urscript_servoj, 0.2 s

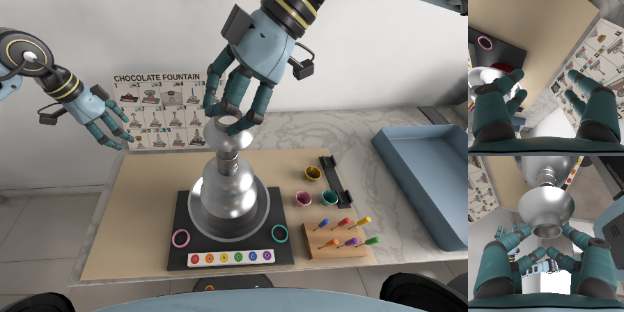R joints 122 39 -91 109 -42 71 57, 353 10 447, -13 55 -82, -97 -23 0, 41, tips 19 -27 130, 19 30 131, -19 8 126, -19 -8 126. L joints 82 68 -71 104 -83 89 61, 483 280 279, 11 -23 -97, 91 42 0, 65, tips 18 40 131, 19 -41 131, -19 -40 131, -19 40 131. Torso joints 731. Base. Head -3 54. Camera 126 -2 642, 59 -3 -81, -5 -100 0
servoj([2.1289, 0.6894, -1.5805, 1.8999, -0.7257, 1.2318, 0.9939]) # right
rq_move(162) # right
set_thumb([0.019, -0.027, 0.130]) # right
set_index([0.019, 0.030, 0.131]) # right
set_middle([-0.019, 0.008, 0.126]) # right
set_ring([-0.019, -0.008, 0.126]) # right
servoj([1.4244, 1.1844, -1.2323, 1.8132, -1.4494, 1.5530, 1.0649]) # left
rq_move(107) # left
set_thumb([0.018, 0.040, 0.131]) # left
set_index([0.019, -0.041, 0.131]) # left
set_middle([-0.019, -0.040, 0.131]) # left
set_ring([-0.019, 0.040, 0.131]) # left
set_torso([0.731])
set_base([0.000, 0.000, 0.0000])
set_head([-0.0467, 0.9410])

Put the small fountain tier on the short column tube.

servoj([2.1096, 0.6847, -1.5826, 1.9193, -0.7298, 1.2099, 0.9811]) # right
rq_move(195) # right
set_thumb([0.019, -0.012, 0.127]) # right
set_index([0.019, 0.006, 0.125]) # right
servoj([1.4242, 1.1858, -1.2320, 1.8150, -1.4489, 1.5524, 1.0652]) # left
rq_move(108) # left
set_base([0.000, 0.000, 0.0002])
set_head([-0.0493, 0.9409])
